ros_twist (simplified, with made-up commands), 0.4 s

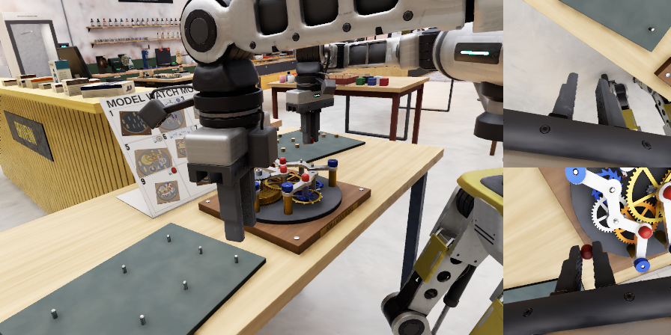R 366 -188 131, 0 0 -100, 86 52 0, 15. L 528 264 167, 0 0 -100, -40 -92 0, 24. Base. Camera 506 600 363, 1 -93 -36, -100 1 -7

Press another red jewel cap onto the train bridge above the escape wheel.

right_twist: {linear: {x: 0.020, y: 0.155, z: -0.040}, angular: {x: 0.00, y: 0.00, z: 0.00}}
right_gripper: {position: 0.000}
left_twist: {linear: {x: 0.000, y: 0.000, z: 0.000}, angular: {x: 0.00, y: 0.00, z: 0.00}}
left_gripper: {position: 0.024}
cmd_vel: {linear: {x: 0.000, y: 0.000}, angular: {z: 0.000}}
